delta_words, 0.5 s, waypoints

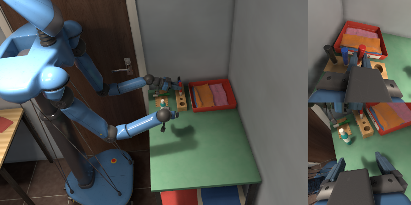R -46 1289 1219, 11 71 70, 99 0 -16, 94. L 33 1323 1505, 91 42 2, 3 0 -100, 17. Base. Camera 2217, -8 69 72, 99 11 0

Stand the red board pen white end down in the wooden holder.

L down 17 close 5 B500500500
